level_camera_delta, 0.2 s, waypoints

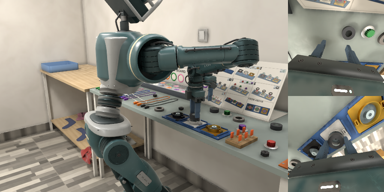R 229 398 1123, 1 100 0, 20 0 -98, 47. L 326 376 1323, -1 100 1, 44 1 -90, 63. Base. Camera 456, -1 26 96, 100 3 0

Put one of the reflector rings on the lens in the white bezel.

R500509500500500500495 L500500500500500500500 B500500500
